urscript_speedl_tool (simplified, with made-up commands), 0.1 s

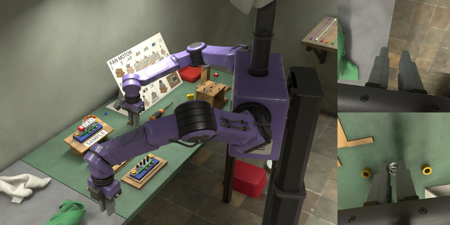R -169 1060 1509, 0 100 0, -82 0 57, 14. L -205 956 892, 0 100 0, 82 0 -57, 19. Base. Camera 1916, -1 55 83, 100 1 0

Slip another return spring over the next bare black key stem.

right: speedl(in_tool([0.106, -0.115, -0.191, 0.00, 0.00, 0.00]), a=5)
right: rq_move(255)
left: speedl(in_tool([0.000, 0.000, 0.000, 0.00, 0.00, 0.00]), a=5)
left: rq_move(203)
set_base([0.000, 0.000, 0.00])
